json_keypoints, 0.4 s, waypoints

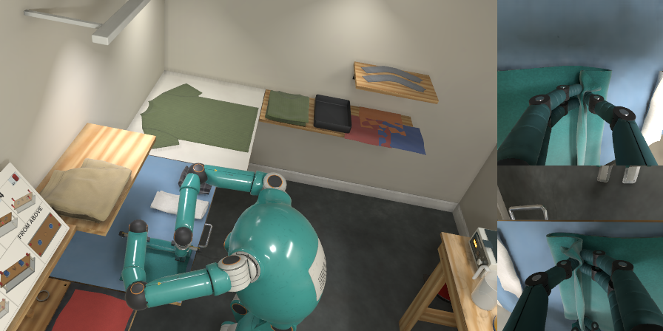R 361 49 833, 16 -34 -93, -19 91 -37, 0, tips 0 -10 146, 12 8 146, -12 6 147. L 540 86 832, 19 -35 -92, 17 -91 38, 0, tips 0 10 146, 12 -5 146, -12 -7 146. Base. Camera -113 1119 2351, 17 -75 -64, -94 -33 13
{"right": {"points": [342.4, 89.5, 943.8, 363.1, 39.4, 836.3, 359.3, 57.7, 828.9], "thumb": [0.0, -9.7, 145.9], "index": [11.5, 7.7, 145.8], "middle": [-11.5, 6.3, 146.6]}, "left": {"points": [517.1, 127.1, 942.7, 541.3, 76.5, 836.2, 537.9, 94.8, 828.6], "thumb": [0.0, 10.3, 145.9], "index": [11.5, -5.1, 145.6], "middle": [-11.5, -6.6, 145.5]}, "base": [0.0, 0.0, 0.000]}

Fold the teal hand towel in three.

{"right": {"points": [341.2, 93.3, 945.8, 365.8, 24.2, 846.0, 354.0, 80.5, 823.2], "thumb": [0.0, -31.6, 145.4], "index": [11.5, 30.4, 146.4], "middle": [-11.5, 29.7, 146.7]}, "left": {"points": [515.5, 130.6, 944.8, 543.6, 60.9, 846.2, 533.0, 117.9, 822.7], "thumb": [0.0, 31.9, 145.5], "index": [11.5, -30.0, 146.4], "middle": [-11.5, -29.8, 146.2]}, "base": [0.1, 0.1, 0.000]}
